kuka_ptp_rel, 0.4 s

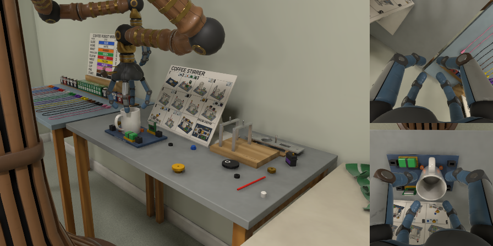R joints 29 53 -110 119 48 -93 50, 400 41 131, 0 0 -100, 70 72 0, 95, tips 0 -57 179, 57 0 179, 0 57 179, -57 0 178. L joints 60 65 -89 108 66 -98 42, 637 307 267, 0 0 -100, -100 6 0, 42, tips 0 31 179, 31 0 179, 0 -31 179, -31 0 179. Torso joints 522. Base. Camera -281 -1000 452, 66 68 -31, 72 -69 1

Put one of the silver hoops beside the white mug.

R: PTP_REL {A1 2.69, A2 1.09, A3 -0.54, A4 1.31, A5 0.69, A6 0.17, A7 -1.34}
R: GRIP(81.0)
R: SET_thumb({thumb_x 0.0, thumb_y 9.0, thumb_z -0.1})
R: SET_index({index_x -8.5, index_y 0.0, index_z 1.1})
R: SET_middle({middle_x 0.0, middle_y -9.3, middle_z 0.1})
R: SET_ring({ring_x 7.6, ring_y 0.0, ring_z 1.1})
L: PTP_REL {A1 -0.06, A2 0.01, A3 0.00, A4 0.02, A5 -0.01, A6 -0.03, A7 0.08}
L: GRIP(42.1)
